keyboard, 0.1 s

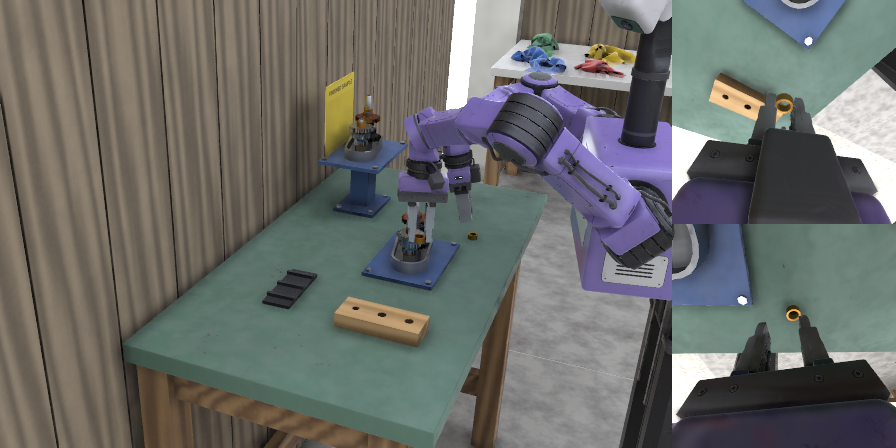R 324 735 1677, 22 97 -5, 19 0 98, 37. L 182 659 1393, -1 99 -13, 100 0 -2, 22. Base. Camera 807, 1 42 91, 100 -2 0

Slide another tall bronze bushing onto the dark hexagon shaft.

R> d1 f2 w1 L> d2 w23 x3
